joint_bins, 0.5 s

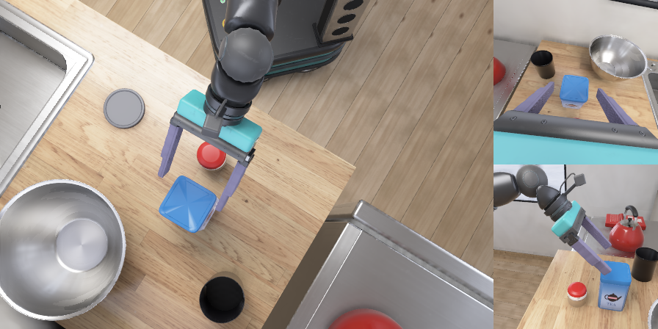R joints -71 100 119 -19 -59 28, 388 732 1091, 48 52 -71, 73 -69 -1, 108. Torso joints 651. Camera 309 817 1842, -3 -13 -99, -97 23 0

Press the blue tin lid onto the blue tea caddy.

123 139 109 127 116 129 215 128
